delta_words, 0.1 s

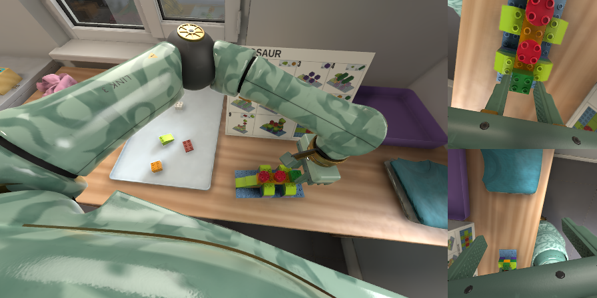R 558 151 72, 0 100 0, 24 0 -97, 110. L 212 407 147, 0 100 0, -1 0 100, 35. Base. Camera 507, 0 87 49, 100 0 0

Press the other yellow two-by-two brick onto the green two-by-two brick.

R right 0 L left 30 up 23 away 18 ccw 1 open 9 B500500500
